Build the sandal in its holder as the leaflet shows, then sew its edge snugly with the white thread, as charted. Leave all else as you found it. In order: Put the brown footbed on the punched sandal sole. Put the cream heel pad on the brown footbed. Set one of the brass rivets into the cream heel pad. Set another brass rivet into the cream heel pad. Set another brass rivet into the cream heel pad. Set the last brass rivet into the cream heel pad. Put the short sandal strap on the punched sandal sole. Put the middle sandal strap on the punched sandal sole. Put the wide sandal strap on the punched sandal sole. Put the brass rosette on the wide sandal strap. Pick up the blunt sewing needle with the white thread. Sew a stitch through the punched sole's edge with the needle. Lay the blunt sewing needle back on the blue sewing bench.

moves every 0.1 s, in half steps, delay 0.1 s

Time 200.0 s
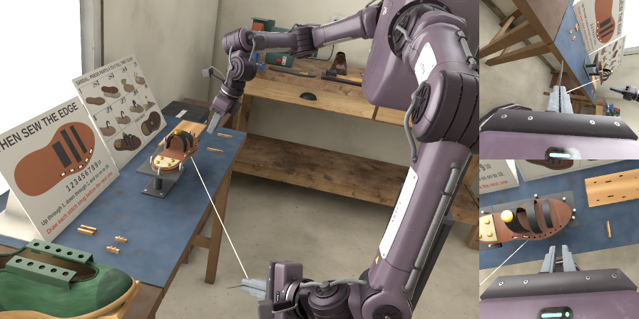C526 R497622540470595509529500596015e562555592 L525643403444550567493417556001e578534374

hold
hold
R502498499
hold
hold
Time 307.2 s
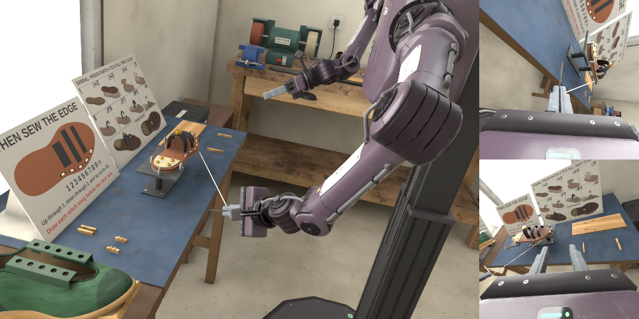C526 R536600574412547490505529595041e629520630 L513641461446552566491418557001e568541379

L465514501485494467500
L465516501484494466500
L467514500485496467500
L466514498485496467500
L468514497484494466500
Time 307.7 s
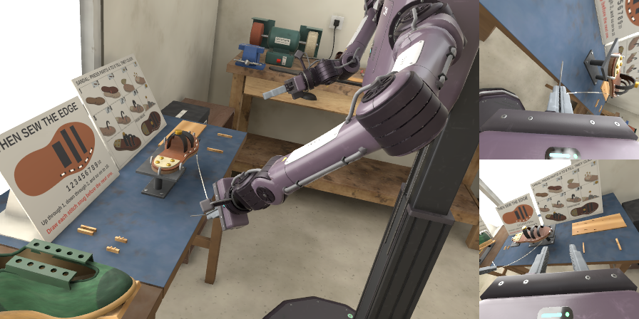C526 R535600574412547490505529595041e629520630 L503645461462574555465434566001e563539380

L469512499484494466500
L469512499484494466500e442508540
L469512499484496466500
L469512499485496467500
L469512499485494467500
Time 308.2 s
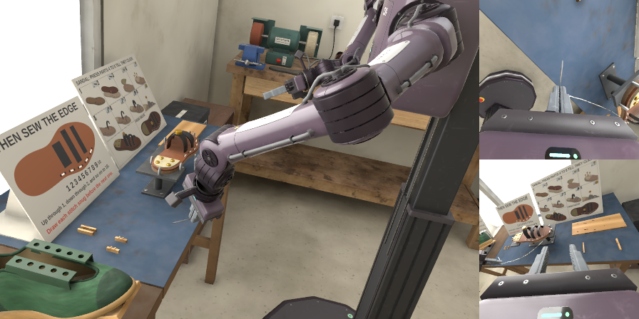C526 R535600574412547490505529595041e629519630 L493649461486590542444458572001e549542389

L471510498482494466500
L471510498482496466500
L473516499485496467500
L479520499487496471500
L490528498489496476500
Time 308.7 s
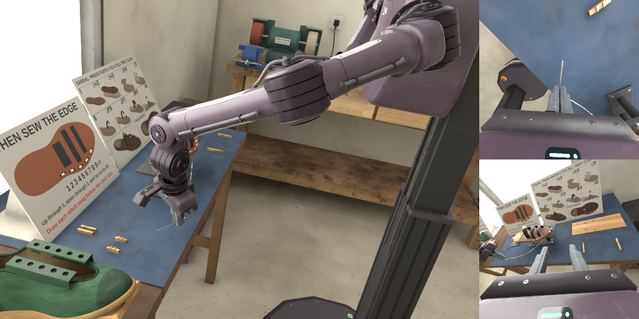C526 R535600574412547490505529595041e629519630 L485653461514595528432489572001e533546411

L499536498490496483500
L504528498494498492500
L504514498
L504506494
L503502497
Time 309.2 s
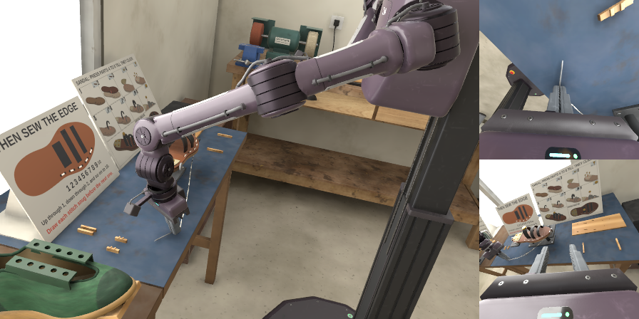C526 R535600574412547490505529595041e629519630 L484660461524594523430500571001e528551430

hold
hold
hold
hold
hold
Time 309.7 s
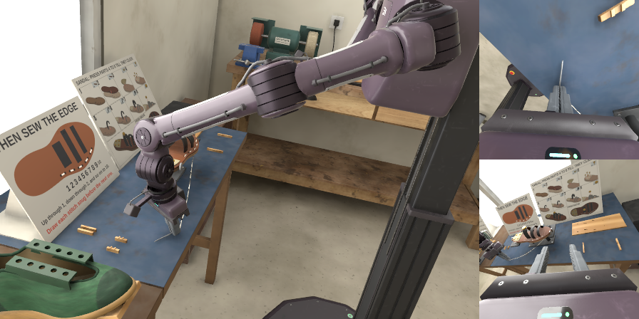C526 R535600574412547490505529595041e629519630 L484660461524594523430500571001e528551431

L504498498500500500513
hold
hold
hold
hold
hold
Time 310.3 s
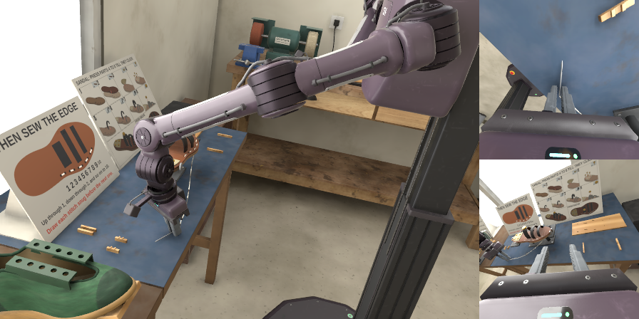C526 R535600574412547490505529595041e629519630 L484660461524594523430500571015e528551431

L504490498
L502472499
L505454496500500500505
L514444491
L523436487500500500509
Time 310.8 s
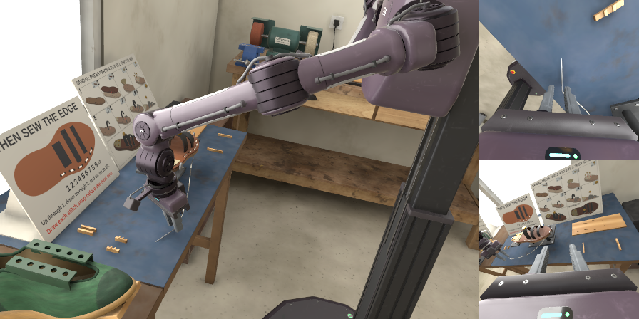C526 R535600574412547490505529595041e629519630 L484655461524595523430500571019e527548426

L530426484
L534420482502500499508
L532424483
L526434486500500500504
L522448490
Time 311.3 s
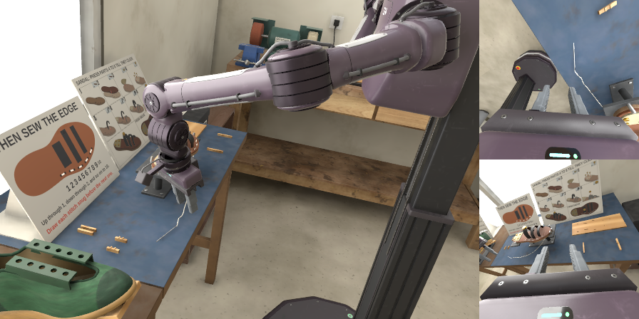C526 R536600574412547490505529595041e629519630 L491635457523595523430500571036e533538407

L516466492e503482488
Le499488498
hold
L502500499
hold
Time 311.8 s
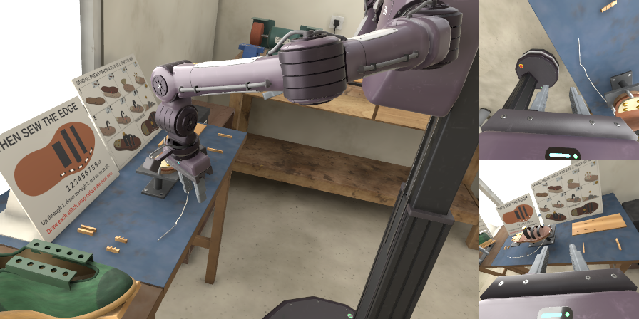C526 R535600574412547490505529595041e629520630 L494628455523595523430500571040e535534402

hold
hold
R504500500 L503498501
hold
L503498501
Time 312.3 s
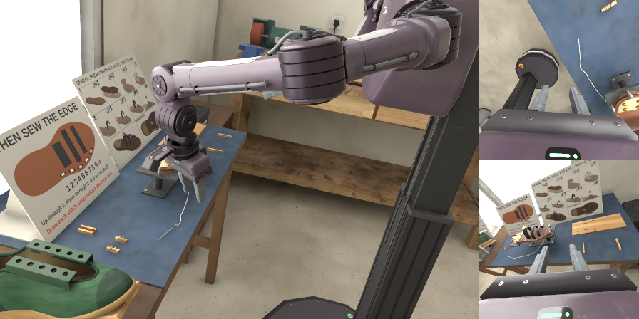C526 R536600574412547490505529595041e629519630 L494628455523595523430500571040e535534402

hold
hold
hold
hold
hold
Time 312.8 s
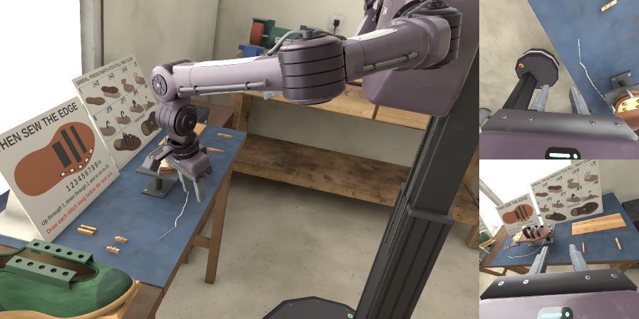C526 R536600574412547490505529595041e629519630 L494628455523595523430500571040e535534402

hold
hold
hold
hold
hold
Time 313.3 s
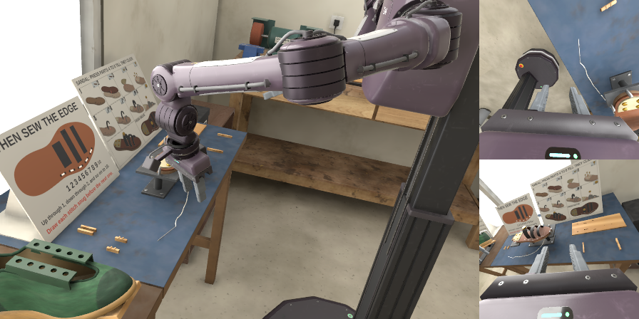C526 R536600574412547490505529595041e629519630 L494628455523595523430500571040e535534402

done
